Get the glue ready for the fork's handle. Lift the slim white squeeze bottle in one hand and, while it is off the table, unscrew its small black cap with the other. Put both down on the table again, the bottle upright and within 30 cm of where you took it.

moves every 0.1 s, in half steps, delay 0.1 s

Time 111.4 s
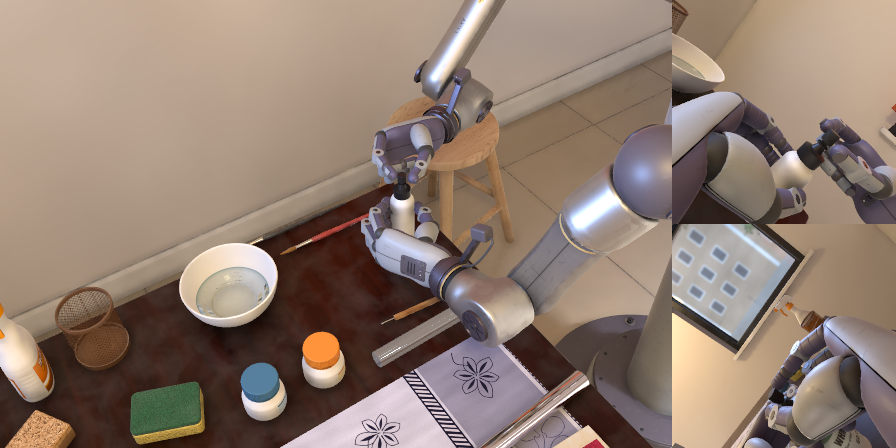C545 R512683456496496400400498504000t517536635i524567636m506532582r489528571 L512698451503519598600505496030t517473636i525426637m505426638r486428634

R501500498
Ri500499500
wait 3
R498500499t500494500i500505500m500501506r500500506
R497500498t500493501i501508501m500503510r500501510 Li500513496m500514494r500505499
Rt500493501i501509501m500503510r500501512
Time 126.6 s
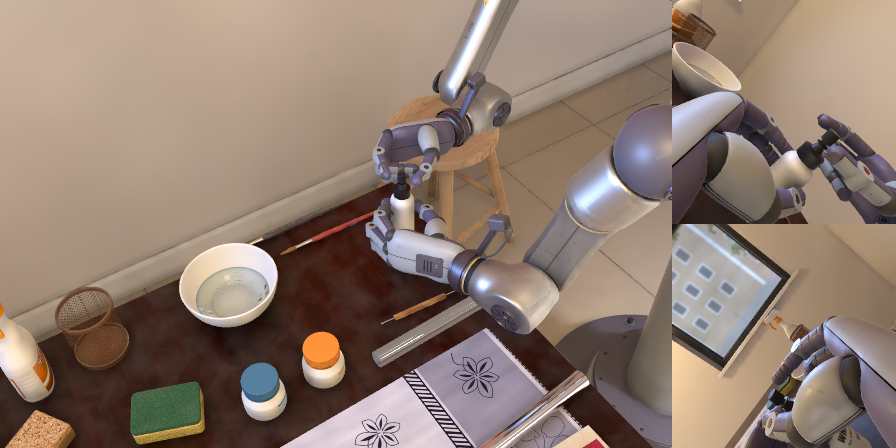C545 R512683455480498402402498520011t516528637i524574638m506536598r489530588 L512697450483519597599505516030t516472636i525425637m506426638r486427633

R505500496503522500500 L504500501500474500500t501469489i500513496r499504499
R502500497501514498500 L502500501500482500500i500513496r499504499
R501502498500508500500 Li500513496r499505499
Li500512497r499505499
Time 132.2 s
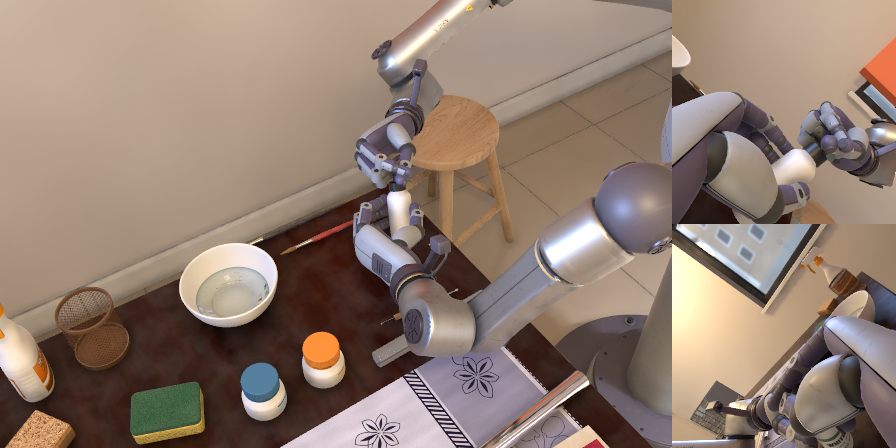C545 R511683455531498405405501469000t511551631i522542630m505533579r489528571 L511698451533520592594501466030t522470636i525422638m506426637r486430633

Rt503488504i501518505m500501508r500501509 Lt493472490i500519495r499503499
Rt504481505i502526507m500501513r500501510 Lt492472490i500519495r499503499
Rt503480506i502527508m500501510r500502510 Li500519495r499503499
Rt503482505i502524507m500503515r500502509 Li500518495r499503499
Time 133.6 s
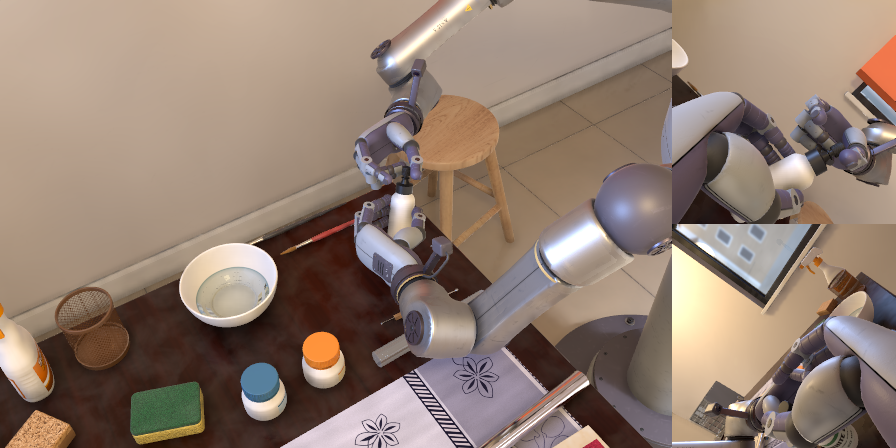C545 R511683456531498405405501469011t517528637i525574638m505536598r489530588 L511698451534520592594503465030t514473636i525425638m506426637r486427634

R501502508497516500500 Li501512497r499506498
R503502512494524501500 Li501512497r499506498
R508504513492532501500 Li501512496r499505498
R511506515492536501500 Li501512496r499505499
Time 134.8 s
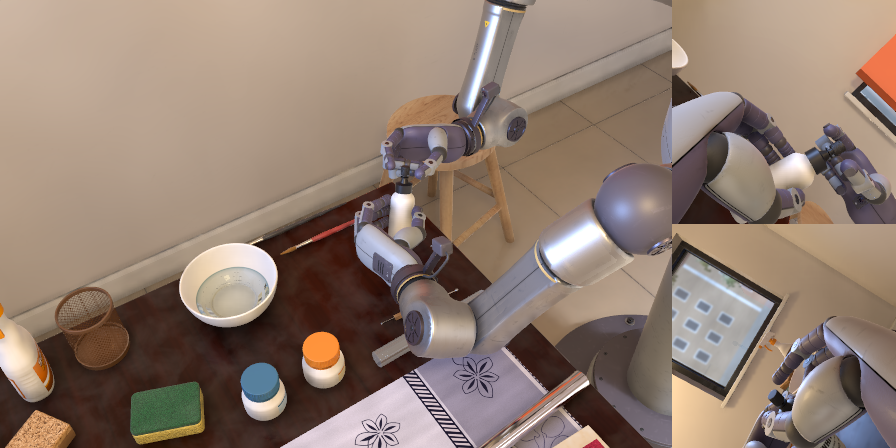C545 R513685461469484406405499532011t517528637i525574638m505536598r489530588 L511698451534520592594503465030t516472636i525425637m505426637r486427633

Li501513497r499505499
Li501513497r499505498
Li501513496r499506498
Li501513496r499505498
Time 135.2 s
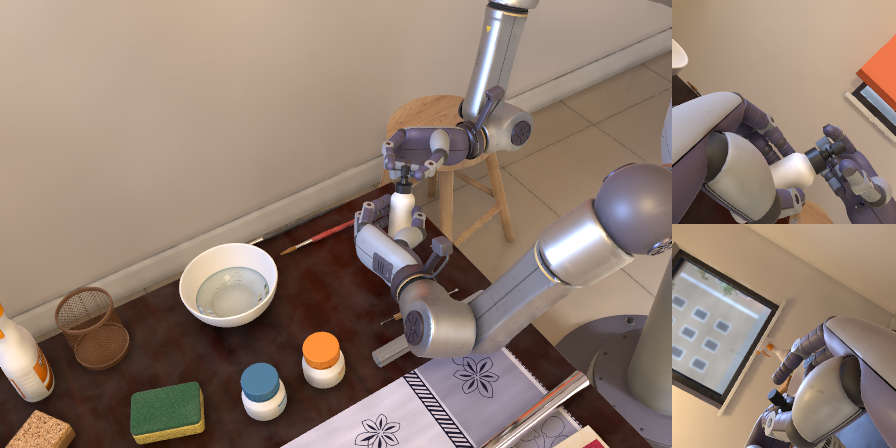C545 R513685461466483407406499534011t517528637i525574638m506536598r489530588 L511698451534520592594503465030t516472636i525425638m506426637r486427633

Rt500502500i500498500 Li501513496r499505499
Rt500506499i500494499m500499498r500500498 Li501513497r499505499
R500500503t500502500i500498500m500500501r500500501 Li501513497r499505499
Rt500503500i500498500m500500501r500501500 Li501513497r499505498
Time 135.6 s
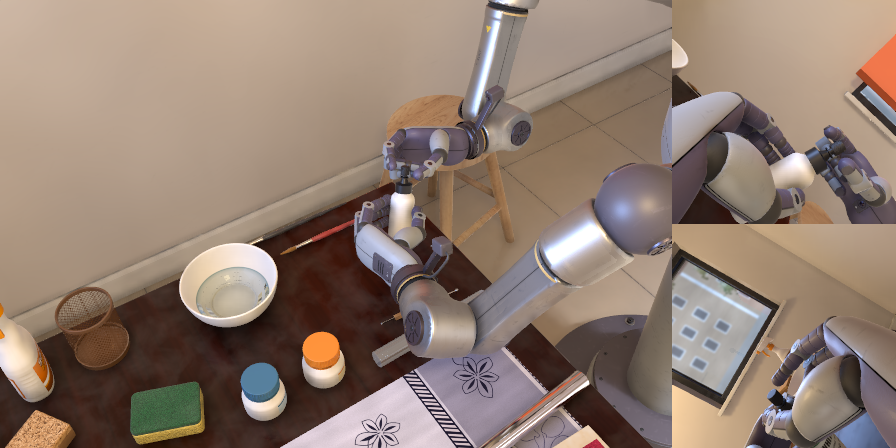C545 R514685461466483407406499534006t517531636i524571638m505536597r489530587 L511698451534520592594503465030t516472636i525425637m506426637r486427634

R500500500t500505499i500495499m500499498r500499498 Li501513496r499505498
Rt500501500i500499500m500501500r500499500 Li501513496r499505498
Rt500504499i500495499m500499497r500499498 Li501513496r499505499
Rt500502501i500498501m500501502r500501502 Li501513496r499504499
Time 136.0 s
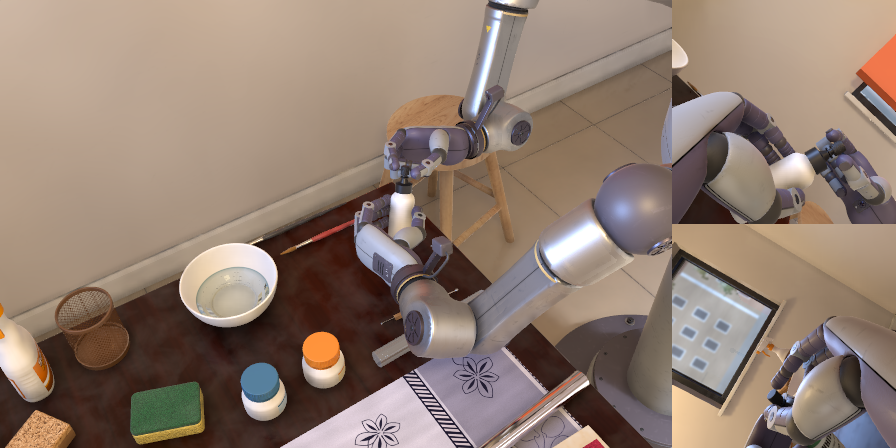C545 R514685461466483407406499534001t517534636i524568637m506536597r489530587 L511698451534520592594503465030t516472636i525425637m506426637r486427633

Li501513497r499504499
Rt500502501i500498501 Lt503470490i501513497r499505499
Rt499504500i499495500 Li501513497r499505499
Rt499505500i499495500 Li501513496r499505499
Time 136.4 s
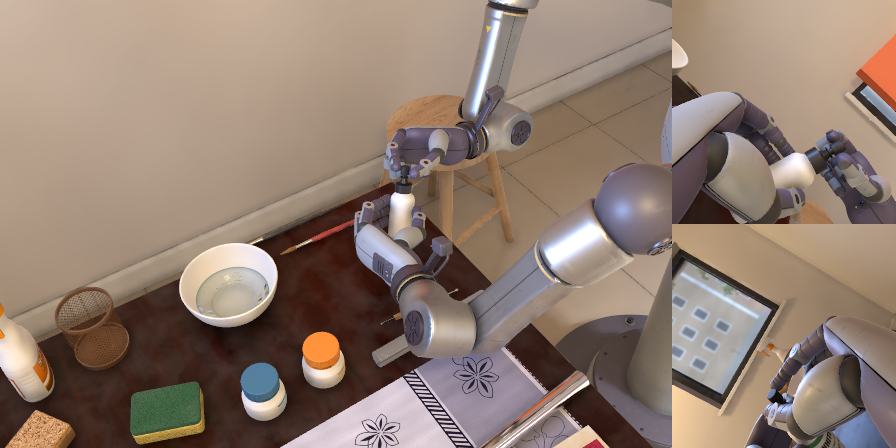C545 R514685461466483407406499534000t517536637i524565638m505536598r489531588 L511698451534520592594503465030t516472636i525425637m506426637r486427633

Rt499506500i500499500 Li501513496r499505498
Rt500504498i500496498m500500499r500500499 Li501513496r499505498
Rt500508497i499492497m500498496r500499496 Li501513497r499505498
Rt501511496i499487495m500498495r500498495 Li501513497r499504499
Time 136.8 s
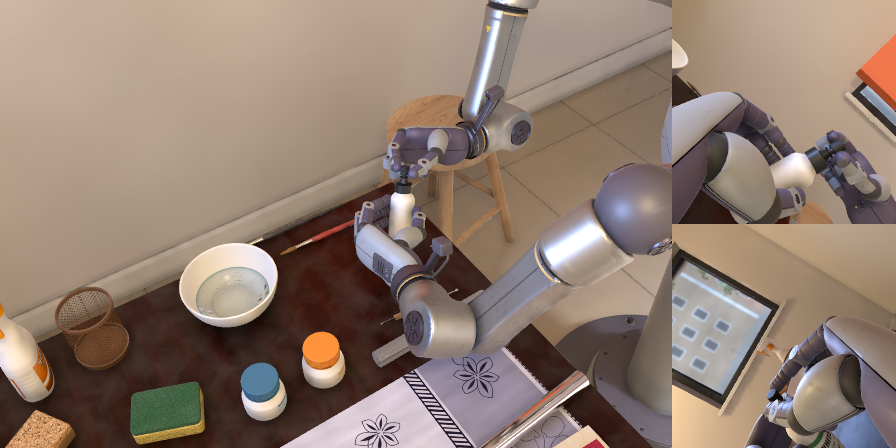C545 R514685461466483407406499534000t517538637i524564638m506537598r489531588 L511698451534520592594503465030t516473636i525425637m505426637r486427633

R500500497m500498495r500499495 Li501513497r499504499
R499496494503500500500i499489496m500498495r500499495 Li501513496r499504499
R497494490508500499500t500511497m500498495r500499495 Li501513496r499505499
R497492488511500498500m500498495r500499495 Li501513496r499505499
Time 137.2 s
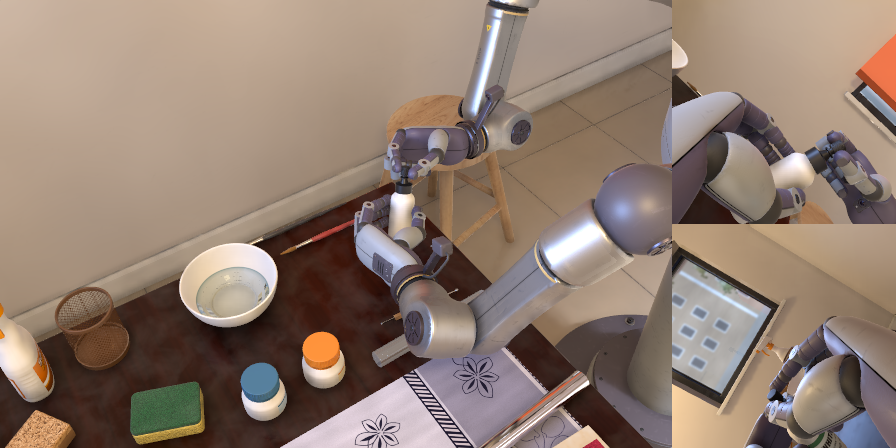C545 R513685461466485407406499534000t517538637i523562638m506535594r489529581 L511698451534519592594503465030t516473636i525425637m505426637r486427633

R497492483512500497500m500498495r500499495 Li501513497m500512495r499505498
R497492480512500497500m500498495r500499495 Li501513497r499506498
R496494482512500497500m500498495r500499495 Li501512497r499506498
R496496482511500498500m500499495r500500495 Li501513497r499505498
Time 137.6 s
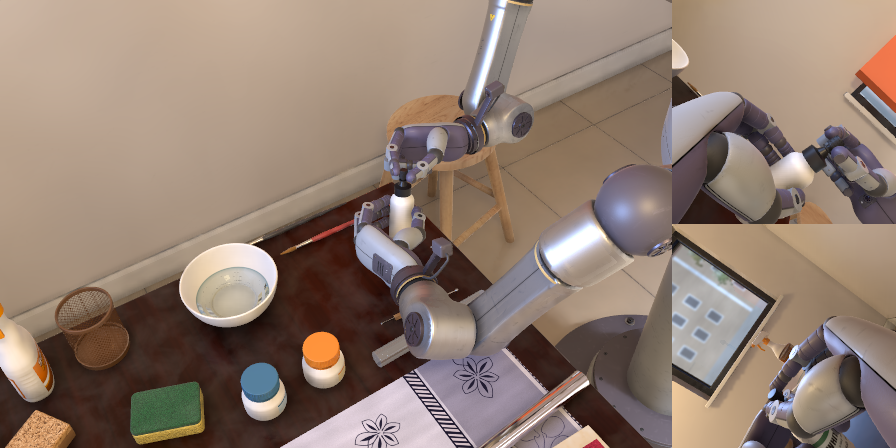C545 R512684458466494406406499534000t517539637i523563638m505534590r489528575 L511697450534519592594503465031t516473636i525425637m505426638r486427633

R496496485508500499500m500499495r500500496 Li501513497r499505498
R497498488506500499500t500510497i499490496 Li501513497r499505498
R498498493503502500500t500504499i499495499m500499499r500499500 Li501512497m500513495r499505499
Rt500499500i500500499m500500502r500500502 Li501513497r499504499
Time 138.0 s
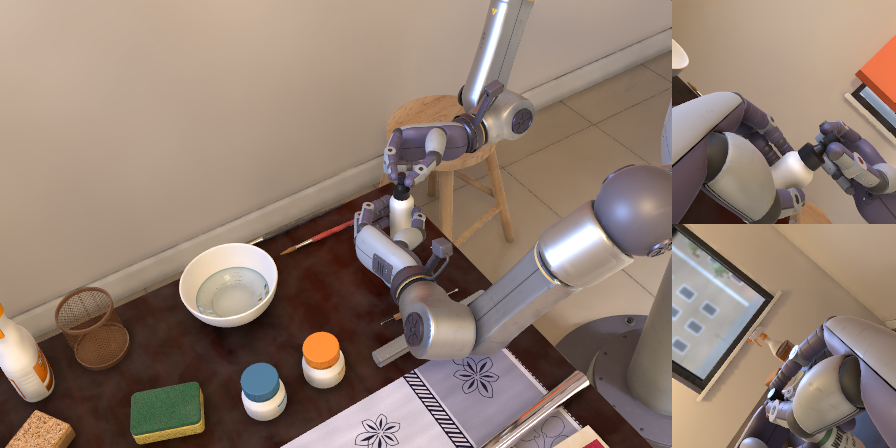C545 R512684455466500406406498534000t517539637i523563638m505533586r489528571 L511698450534519592594503465030t516472636i525425637m505426638r486427633

Ri500501500 Li501513497r499504499
Rt500498500i500501500 Li501513497r499505499
R500502500t500497500i500503500 Li501513497r499504499
Rt499496500i500503500 Li501513496r499504499
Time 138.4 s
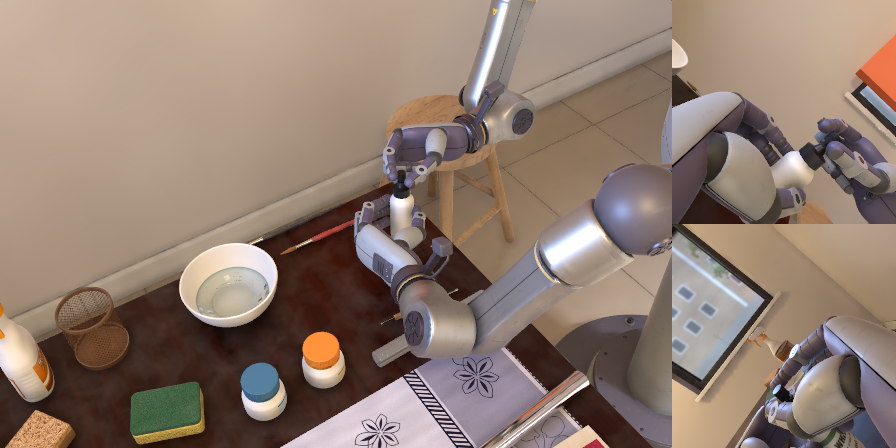C545 R512683455465500406406498535000t517537637i524565638m506533587r489528573 L511698451534519592594503465031t517472636i525425638m505426638r486428633

Rt500491500i501509500m500501504r500501507 Li501514496r499504499
Rm500502508r500502510 Li501514496r499503499
Rt500495500m500503509r500502510 Lt502469489i501513496r499503499
Rr500502509 Li501513496r499503499
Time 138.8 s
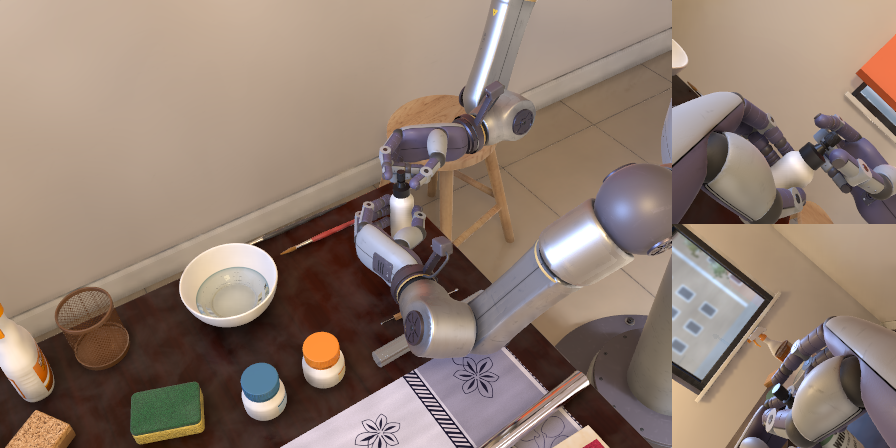C545 R512684455465500406406498535008t517529637i524573638m506534593r489529580 L511698451534520592594503465031t517472636i525425637m505426638r486428633

Rm500502504 Li501513496r499503499
Rr500501504 Li501513497r499503499
Li501514497r499503499
Li501514497r499503500
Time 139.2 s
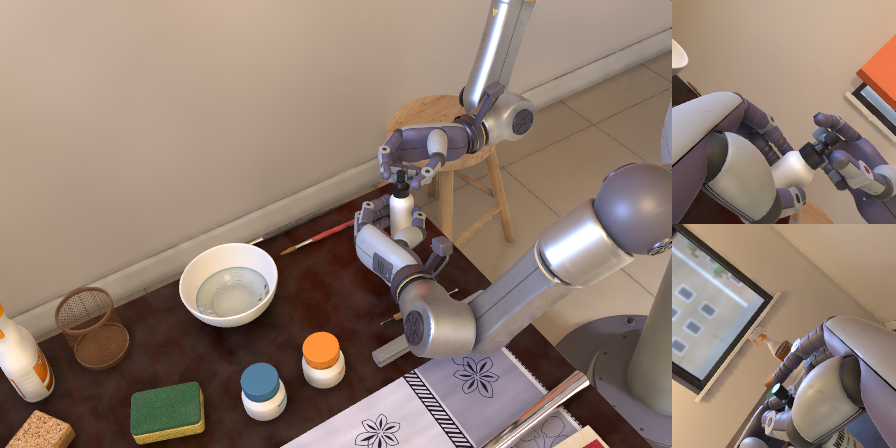C545 R512684455465500406406498535010t517528637i525574638m506536598r489531587 L511698451534520592594503465031t517472636i525424637m505426638r486428633

Li501514497r499503500
Li501514496r499503500
Li501514496r499504499
L500498500500496500500i501514496r499504499
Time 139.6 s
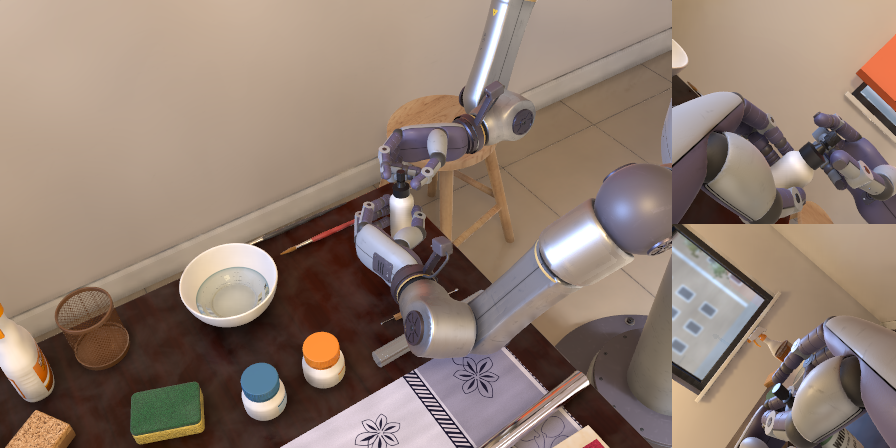C545 R512684455465500406406498535010t517528637i525574638m505536598r489531588 L511698451534520592594503465030t517472636i525425638m506426638r486428633

L503498500502488501500i501514496r499504499
R500498500 L503498500503478502500i501514496r499504499
L506498499505468504500t501470490i501514496r499504499
R500498500500502500500 L506498499504464505500i501514496r499504499
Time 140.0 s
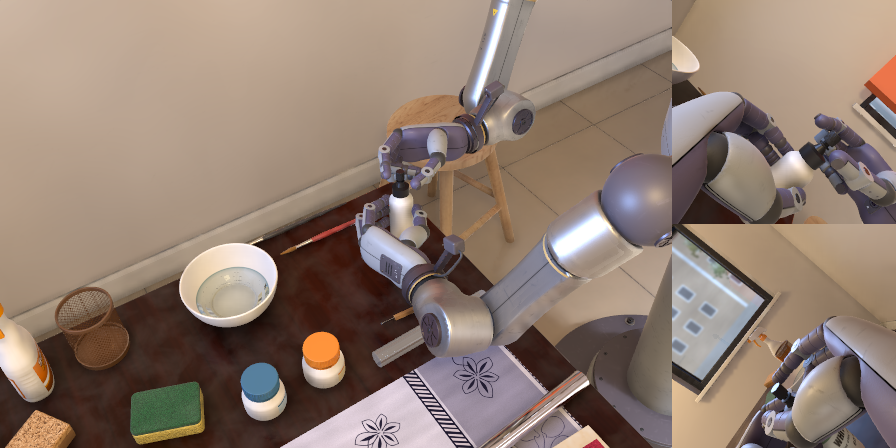C545 R512683455465500406406498535010t517528637i525574638m506536598r489531588 L511697451522518596597505477030t517472636i525425638m505426638r486428633

R500498500 L506498499503464502500i501514496r499503499
R502498501501502498500 L507498500503464502500i501514496r499503499
R503498500 L507498500505462504500i501514496r499503499
R501498498 L507500500505462504500i501514496r499503499
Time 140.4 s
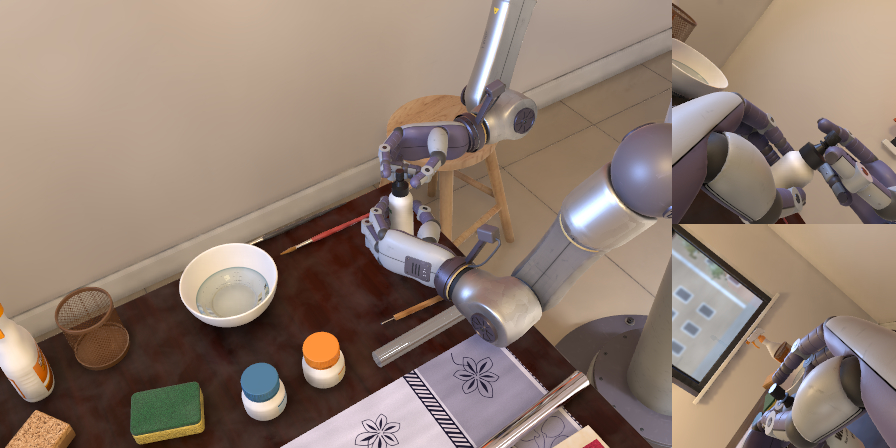C545 R512683455464500407407498536010t517528637i525574638m506536598r489531588 L511697450493516599600508505030t517472636i525425638m506426638r486428633

R500498500498502499500 L506498502505462504500i501514496r499503499
L506498502505462504500i501514496r499503500
R500498500 L505498504506462502500i501514497r499503500
R500498500500502500500 L505498504506464502500i501514496r499503500
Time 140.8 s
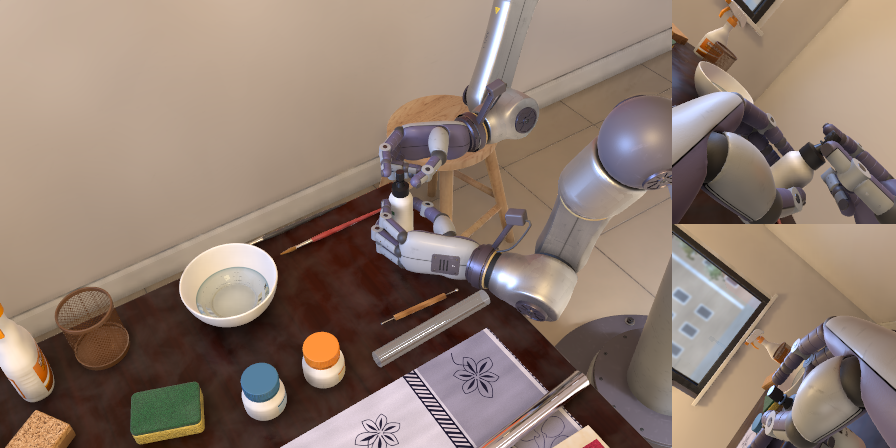C545 R512683455463500407407499537010t517528637i525574638m505536598r489531588 L512697450464513593593509535030t517472636i525425638m506426638r486428633

R500498500 L505500506505464504500i501514496r499504499
L505500506506462505500i501514496r499504499
R500498500500502500500 L505498506506464505500i501514496r499504499
L504498505505466504500i501514496r499504499
